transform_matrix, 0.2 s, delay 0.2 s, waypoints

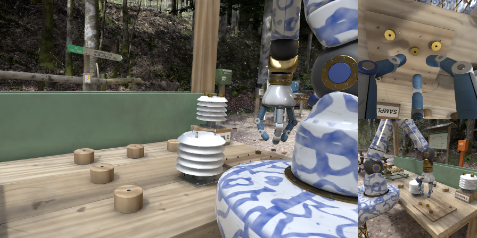R 318 -208 108, 0 0 -100, 31 95 0, 36, tips 0 -29 147, 21 12 146, -21 12 146. Camera -109 438 266, 80 -57 -16, -58 -82 4
matrix: -0.951 0.310 -0.003 0.318 0.310 0.951 0.003 -0.208 0.004 0.002 -1.000 0.108; gripper: 0.036; thumb: 0.000 -0.029 0.147; index: 0.021 0.012 0.146; middle: -0.021 0.012 0.146

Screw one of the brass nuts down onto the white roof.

matrix: -0.983 0.184 -0.001 0.309 0.184 0.983 -0.009 -0.235 -0.001 -0.009 -1.000 0.086; gripper: 0.034; thumb: 0.000 -0.027 0.147; index: 0.022 0.013 0.146; middle: -0.023 0.013 0.146
